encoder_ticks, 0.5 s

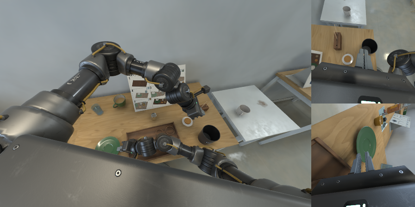R joints 24 -1 -79 98 -38 -38 -56, 213 241 919, -10 80 -59, -7 59 80, 12. L joints 87 5 -96 111 -43 -23 -73, 426 -161 1117, 15 -69 -71, -98 -21 0, 1. Torso joints 881. Base. Head 11 54. Camera 122 14 1566, 57 12 -81, 20 -98 0
2323,2036,1151,3164,1621,1620,1415,12,3037,2104,960,3310,1557,1784,1219,1,881,0,0,2048,2178,2667

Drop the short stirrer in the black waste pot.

2323,2036,1151,3163,1621,1620,1416,13,3023,1936,965,3110,1580,1887,1113,0,881,0,0,2048,2177,2667
